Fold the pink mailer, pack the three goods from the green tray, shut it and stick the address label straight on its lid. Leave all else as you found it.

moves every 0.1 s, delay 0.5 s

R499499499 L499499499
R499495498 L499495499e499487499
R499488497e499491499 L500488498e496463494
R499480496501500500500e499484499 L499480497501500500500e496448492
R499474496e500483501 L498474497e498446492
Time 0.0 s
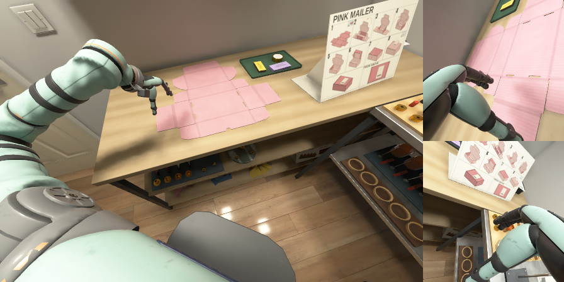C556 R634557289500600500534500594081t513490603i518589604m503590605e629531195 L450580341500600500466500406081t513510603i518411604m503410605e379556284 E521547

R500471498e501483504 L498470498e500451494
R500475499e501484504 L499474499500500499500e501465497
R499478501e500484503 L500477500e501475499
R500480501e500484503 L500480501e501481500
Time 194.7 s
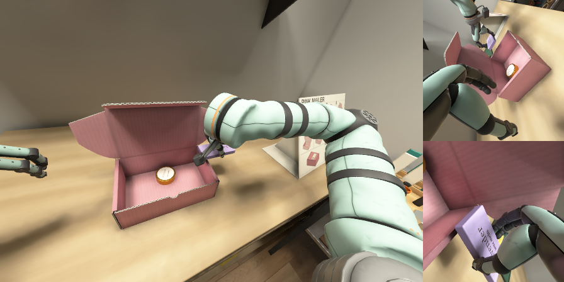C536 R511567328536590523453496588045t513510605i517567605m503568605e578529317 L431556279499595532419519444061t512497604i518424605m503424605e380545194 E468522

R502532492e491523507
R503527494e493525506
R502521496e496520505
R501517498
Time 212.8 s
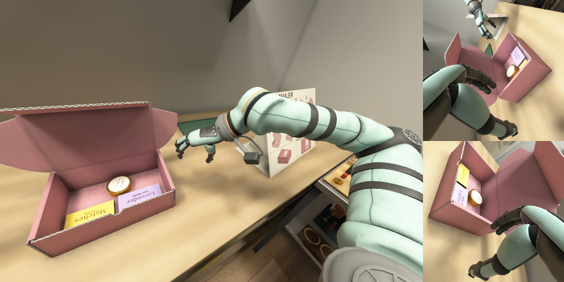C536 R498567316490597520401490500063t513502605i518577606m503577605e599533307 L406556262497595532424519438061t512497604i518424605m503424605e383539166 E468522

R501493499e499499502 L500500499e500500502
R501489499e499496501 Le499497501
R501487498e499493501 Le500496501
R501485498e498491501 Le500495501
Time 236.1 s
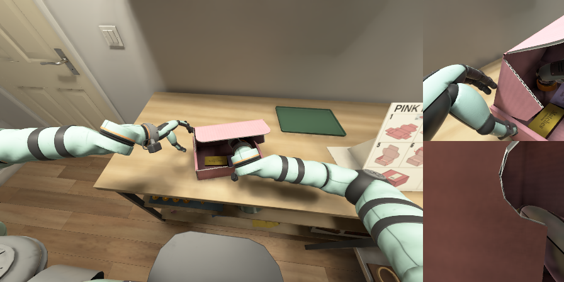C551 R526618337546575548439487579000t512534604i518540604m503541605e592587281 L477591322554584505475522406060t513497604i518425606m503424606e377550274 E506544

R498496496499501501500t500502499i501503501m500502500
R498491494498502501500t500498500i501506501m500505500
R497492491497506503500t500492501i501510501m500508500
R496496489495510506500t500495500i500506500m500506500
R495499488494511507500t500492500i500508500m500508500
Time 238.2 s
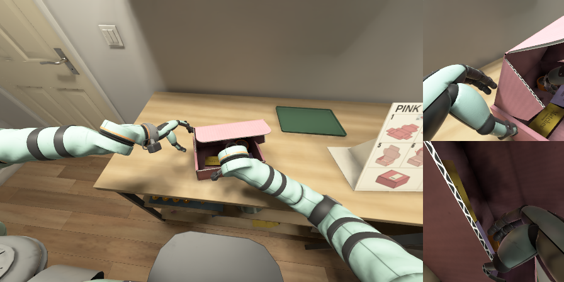C551 R521619322536593513480494598037t512515604i518564605m503564606e575606271 L477591322554584505475522406060t513497604i518425606m503424606e378550274 E506544

R501503498
R501505499i500503500
R501506499t500498500
hold
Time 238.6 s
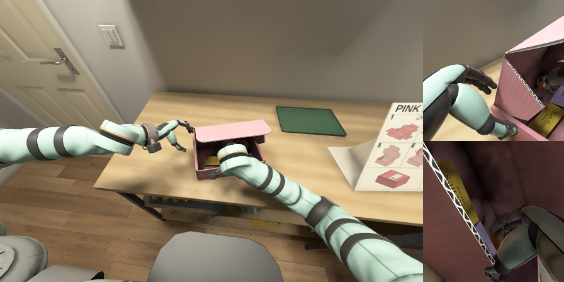C551 R521620322535593510483496598047t512510605i518570606m503570606e574607270 L477591322554584505475522406060t513497604i518425606m503424606e378550274 E506544

hold
Rm500499500
Rt500505500i500496500m500495500
hold
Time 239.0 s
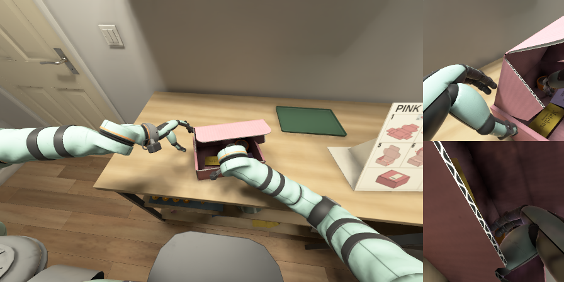C551 R521622322534594509483497599055t513506605i518573606m503573606e575607270 L477591322554584505475522406060t513497604i518425606m503424606e378550274 E506544

Ri500496500m500495500
Rt500504500i500496500m500494500
Rt500499500i500496500m500500499
Ri500495500
Rt500505500i500498500m500498500
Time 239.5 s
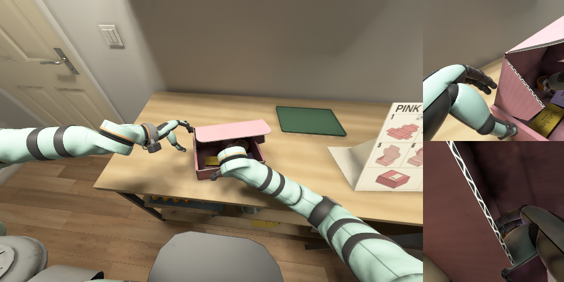C551 R521623322534594509483497599052t513507605i518571606m503570606e575607270 L477591322554584505475522406060t513497604i518425606m503424606e378550274 E506544

Rt501513499i500495499m500495499
Rt501520498i500492499m500493499
Rt501518498i500491499
R499499499t501518498i499489499m500492499
R497499499
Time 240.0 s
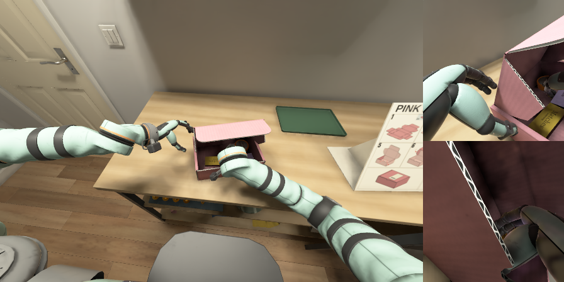C551 R521623322534594509483497599049t513507605i518567606m503569605e575607270 L477591322554584505475522406060t513497604i518425606m503424606e378550274 E506544

R495498498
R494498498
hold
R499499499
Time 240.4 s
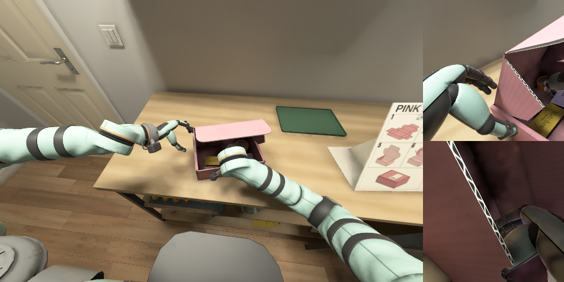C551 R521623322534594509483497599046t513510605i518567605m503567605e575607270 L477591322554584505475522406060t513497604i518425606m503424606e378550274 E506544

hold
hold
Rt500513499i500493499m501495499
Rt500504500i500498500m500499500
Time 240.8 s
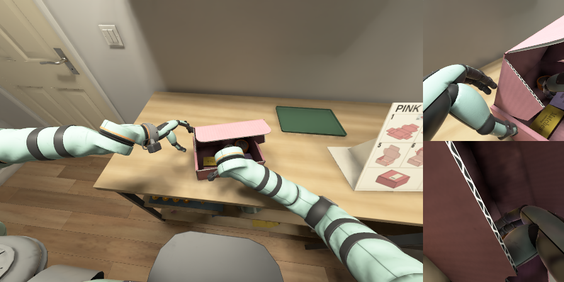C551 R519623322534594509483497599045t513509605i517567606m503567605e573607270 L477591322554584505475522406060t513497604i518425606m503424606e378550274 E506544

Rt500499500i500501500m500501500
Rt500499500i500501500m500501500
Rt500498500i500502500m500502500
Rt500498500i500502500m500503500
Rt500496500i500504500m500504500
Rt500498500i500504500m500504500
R501496499t500499500 L499497499
R501490499501499500500t500501500 L494491503
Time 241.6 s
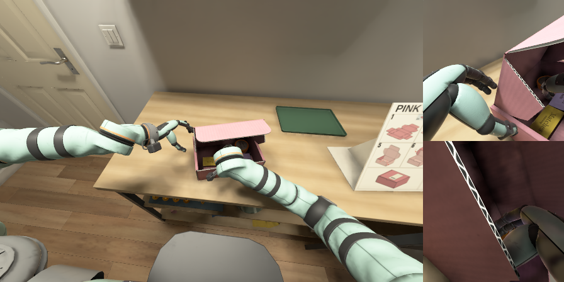C551 R518623322534594509483497599050t513507605i517568606m503569606e573607270 L477591322554584505475522406060t513497604i518425606m503424606e378550274 E506544

R501485500502496499500 L490486506
R503486502504491498500m501500500 L488483507
R505487504507487497500e527480513 L489482506500500501500
R506488505508485497500e531475514 L492481503499499503500
R506488505507484497500 L496479499498499505500
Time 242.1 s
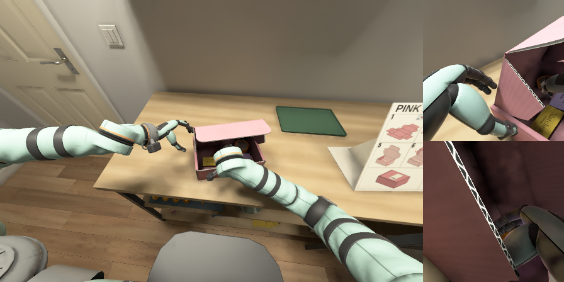C551 R518622322534594509483497599056t513504605i517573606m503573606e573607270 L477591322554584505475522406060t513497604i518425606m503424606e378550273 E506544

R506488504507483497500 L500477495497499507500
R507487501506483498500 L503476492496499509500
R509486496503483501500 L504476490495500510500
R512486492501483502500 L505478487495500510500
